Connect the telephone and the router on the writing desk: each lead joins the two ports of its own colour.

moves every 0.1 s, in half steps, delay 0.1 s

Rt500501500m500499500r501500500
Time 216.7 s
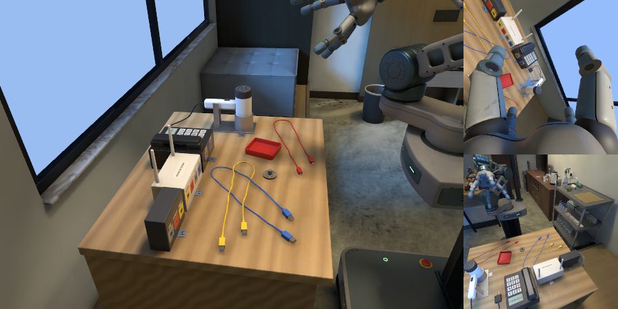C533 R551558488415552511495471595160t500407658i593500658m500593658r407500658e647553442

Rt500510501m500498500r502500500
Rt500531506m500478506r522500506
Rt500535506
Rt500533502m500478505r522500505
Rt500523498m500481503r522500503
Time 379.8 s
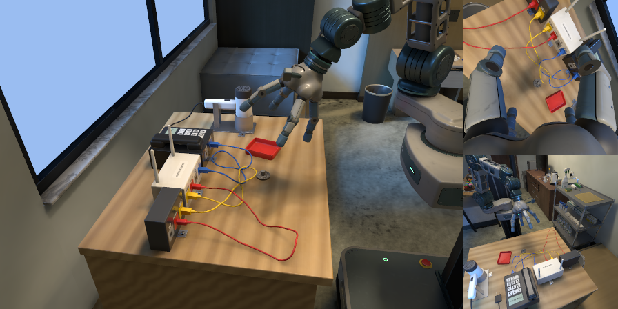C533 R527606452450587499498499600160t500406657i593500658m500593657r406500657e617524487

done
